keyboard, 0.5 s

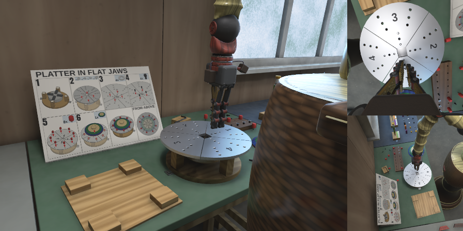R 143 249 701, 0 100 0, -41 0 91, 8. Camera 1202, 1 32 95, 100 -3 0

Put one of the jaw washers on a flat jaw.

> a1 f7 s2 x1
